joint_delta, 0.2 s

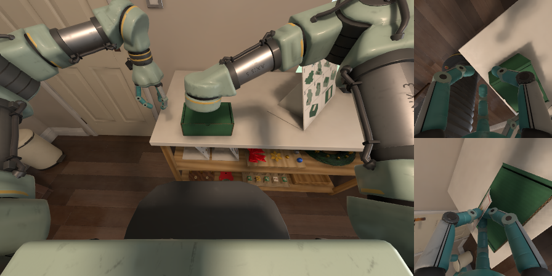R joints 115 10 -111 118 -154 100 86, 545 0 162, 77 -3 -64, -64 3 -77, 0, tips 0 -11 145, 6 2 145, -6 2 145. L joints 103 35 -90 92 -120 120 9, 527 187 158, 0 0 -100, 99 -13 0, 38, tips 0 27 147, 23 -13 146, -24 -13 146. Torso joints 278. Base. Head 0 52. Camera 102 1 486, 62 0 -79, 0 -100 0

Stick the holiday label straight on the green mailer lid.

R481491482518467512529500t500505498i490496494m509496495 L490381487306488483491500t500499499i500500500m500500500 B500500500 E500500
